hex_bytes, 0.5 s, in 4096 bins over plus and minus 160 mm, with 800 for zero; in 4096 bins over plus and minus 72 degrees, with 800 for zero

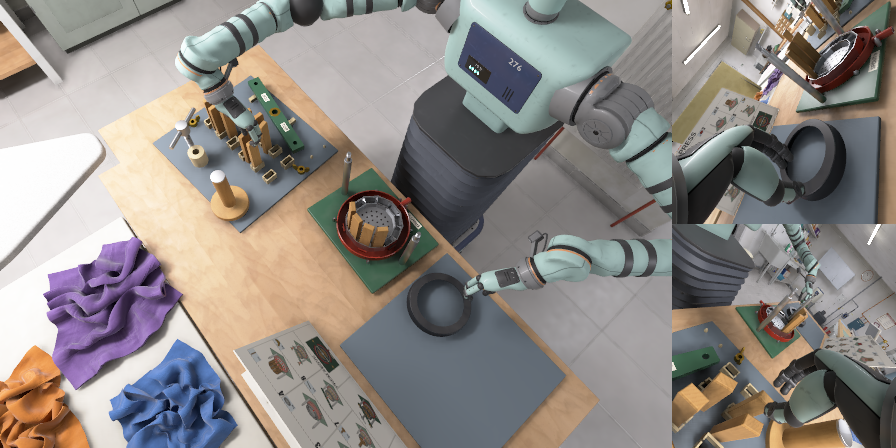R -179 803 571, 0 100 0, 72 0 -69, 20, tips 13 23 105, 20 56 106, 6 56 105. L 344 860 210, -10 98 -15, 98 12 13, 26, tips 12 -20 105, 20 -59 105, 5 -58 105. Base. Camera 952, 3 92 40, 100 -4 0

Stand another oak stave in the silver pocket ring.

7FC815828800800800C04800800800800800800800800800800800800800800800AB9800800800800800800800800800800800800
